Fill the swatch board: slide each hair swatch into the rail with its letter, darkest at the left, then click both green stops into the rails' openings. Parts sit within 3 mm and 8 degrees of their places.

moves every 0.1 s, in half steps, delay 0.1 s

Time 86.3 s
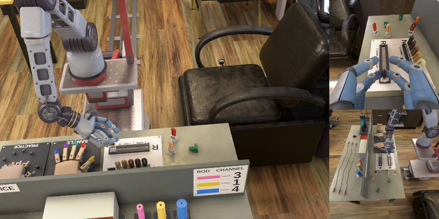C543 R439750474576565502503499400022t518481646i518519646m482510644r482490644e395623513

R502508499
R500510500
R500510500
R500510500
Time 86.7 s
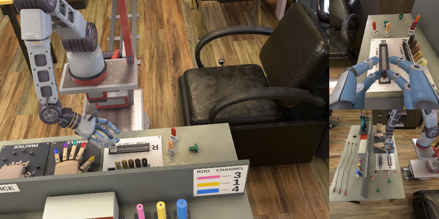C543 R440751474576565502503499400022t518481646i518519646m482510644r482490644e396624512

R500510500
R500508500
R500500500
R500498500
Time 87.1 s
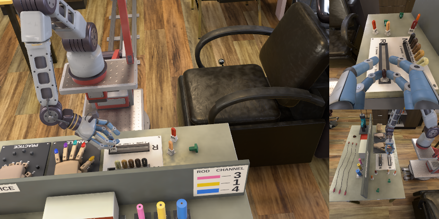C543 R440753474576565502503499400022t518481646i518519646m482510644r482491644e395625510

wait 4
Rm500491496r500509496
Rm500497499r500503499
Rm500501500r500499500
Rt500499500i500501500
Rt500498500i500502500r500499500
Rt500498500m500501500
Rt500497500i500504500m500503500r500498500
Rt500495500i500505500m500509501r500491501
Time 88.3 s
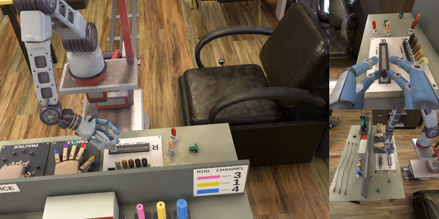C543 R440752474576565502503499400025t518479646i518520646m482511644r482488644e395625511

Rt500496500i500504500m500511501r500489501
Rt500498500m500510502r500490502
R498502501500502500500r500493501
R491506503503512503500m500504501r500496501
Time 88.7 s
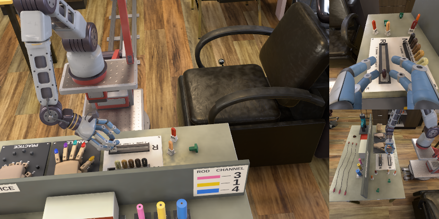C543 R440752474576565502503499400034t518475646i518525647m482521646r482479646e395625511

R481512507511526507500
R478514510516534509500
R482516508516536509500
R490514508517536511500
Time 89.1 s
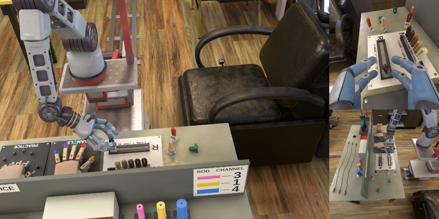C543 R436755475573568495488505401034t518475646i518525647m482525646r482476646e394624512

R496516508517538511500
R503516508517538511500
R505516507516536509500
R512510504511524507500
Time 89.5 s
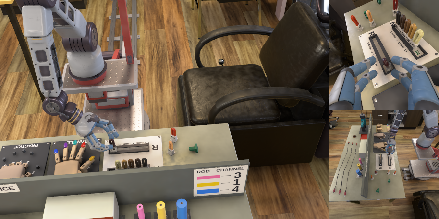C543 R435758476566574485462515409034t518475646i518525647m482525646r482475646e396622515

R516506503
R528502501
R539500503
R552500503
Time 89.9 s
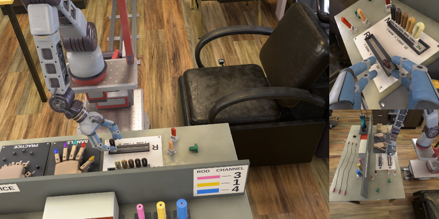C543 R438759477562577482452518414034t518475646i518525647m482525646r482475646e400621515

R558500503
R565502503
R567502504
R565502505
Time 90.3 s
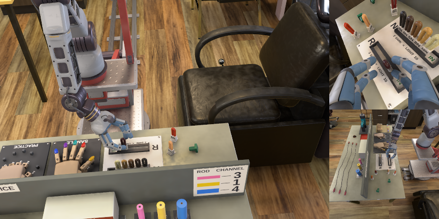C543 R450760477562577482452518414034t518475646i518525647m482525646r482475646e408621516

R563500504
R556500504
R549500502
R537500502
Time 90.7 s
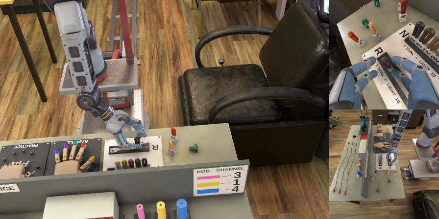C543 R463760478562577482452518414034t518475646i518525647m482525646r482475646e417621517

R524500502
R511500501
R504500501
hold
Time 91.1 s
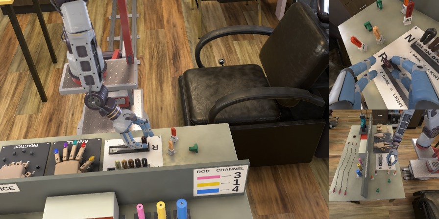C543 R468760479562577482452518414034t518475646i518525647m482526646r482475646e421622517

hold
Rm500498500
R499492498t500503500i500497500m500500501r500503500
R496476499t500501500m500498500r500502500
R493454498498504501500t500506498i500490497m500490497r500509497
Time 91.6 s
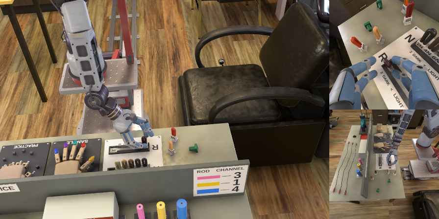C543 R468759479562577482452518414033t518475646i518525647m482526647r482476646e421621518

R493436498496516499500t500507498i500489497m500488496r500511497
R502432493493526498500t500502500i500499500m500498500r500501500
R512446481493534498500t500500501i500499501m500499501r500500501
R523462469491538499500t500507498i500490497m500489497r500510497
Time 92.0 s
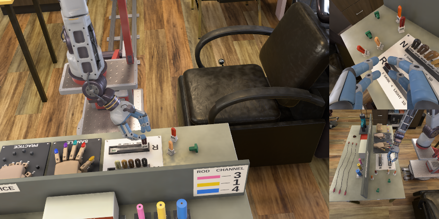C543 R467748478560576474444516418018t518482645i518515644m482517644r482485644e418614529

R531476462489538499500t500499501i500503501m500501501r500497501
R534486458489538499500
R536494456489538499500
R534498457490538501500
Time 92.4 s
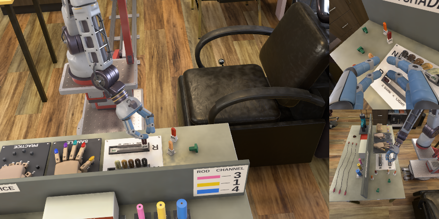C543 R473742470551573455425512435018t518482646i518516645m482516645r482484645e423611536

R534500457490538501500
R534500457490538501500
R536500456491538503500
R536500456491540503500
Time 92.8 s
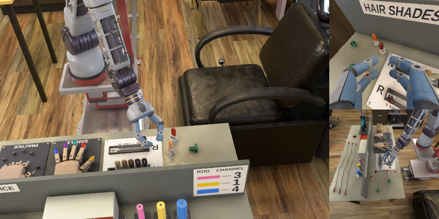C543 R480742461537569438411508455024t518480647i518520646m482520646r482480646e432614535

R536502456491540503500
R536504456491540503500
R537506455491540505500
R537508455494538506500
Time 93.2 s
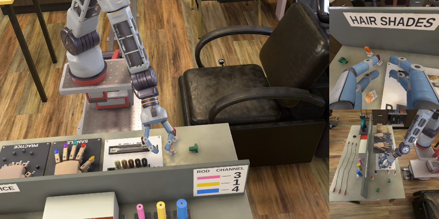C543 R487742452518566427402504480024t518480647i518520646m482520646r482480646e443619534

R537510455494534506500
R534512458495526504500
R529512467496514501500
R517508477
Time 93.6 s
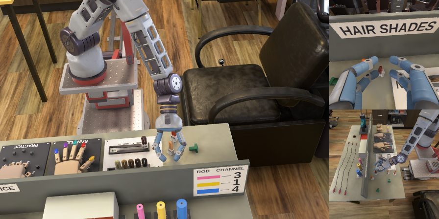C543 R494744443498563423400500503024t518480647i518520646m482520646r482480646e454628530

hold
R501500497
R500500500500500500500
hold
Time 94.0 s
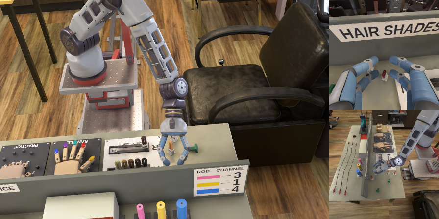C543 R496745440496563422400500505024t518480647i518520646m482520646r482480646e456631528

hold
R501510496
R499522492
R499534490
R499536492
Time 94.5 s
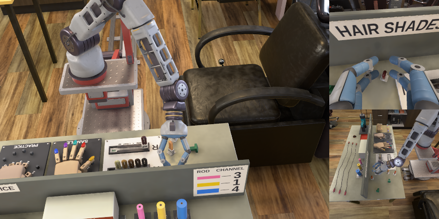C543 R496748439496563422400500505024t518480647i518520646m482520646r482480646e457632527

R501532496
R501524497
R500512500
R500506500
